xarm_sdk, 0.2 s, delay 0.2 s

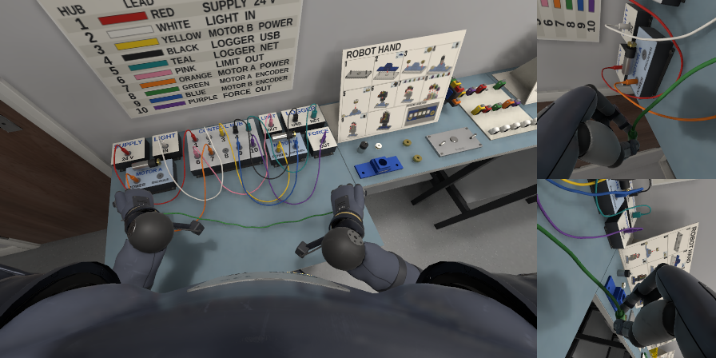R 313 -227 120, 18 -66 -73, 98 21 5, 2, tips 14 33 125, 16 56 126, 6 45 63, -10 43 56, -22 42 51. L 283 351 120, -14 67 -73, -98 -20 0, 2, tips 14 -34 125, 16 -57 126, 7 -45 64, -10 -43 56, -22 -42 51. Base. Head 0 63. Camera 112 0 667, 45 0 -89, 0 -100 0
right.set_servo_cartesian([312.8, -227.1, 119.6, 176.3, 43.1, 99.5])
right.set_gripper_position(19)
right.move_thumb(14.2, 33.5, 124.8)
right.move_index(16.2, 56.2, 126.1)
right.move_middle(6.4, 45.1, 62.7)
right.move_ring(-9.9, 42.6, 55.7)
right.move_little(-22.0, 42.1, 50.7)
left.set_servo_cartesian([283.3, 351.1, 120.3, -179.8, 43.1, -78.1])
left.set_gripper_position(15)
left.move_thumb(14.2, -34.0, 124.8)
left.move_index(15.8, -56.7, 126.4)
left.move_middle(6.6, -44.8, 63.6)
left.move_ring(-10.0, -43.2, 56.4)
left.move_little(-21.8, -41.9, 51.3)
base.move(0.0, 0.0, 0.0)
head.move(0.0, 63.1)

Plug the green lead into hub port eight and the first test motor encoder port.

right.set_servo_cartesian([362.9, -175.0, 128.6, 175.7, 26.8, 97.7])
right.set_gripper_position(0)
right.move_thumb(16.5, 44.4, 122.1)
right.move_index(17.2, 47.2, 123.1)
right.move_middle(6.4, 45.2, 62.9)
right.move_ring(-9.9, 42.6, 56.7)
right.move_little(-21.5, 41.7, 51.1)
left.set_servo_cartesian([349.5, 325.0, 128.9, -181.4, 27.0, -81.3])
left.set_gripper_position(0)
left.move_thumb(16.4, -45.0, 121.9)
left.move_index(17.9, -46.5, 123.1)
left.move_middle(6.6, -45.2, 63.1)
left.move_ring(-10.3, -43.1, 55.5)
left.move_little(-21.4, -41.9, 51.3)
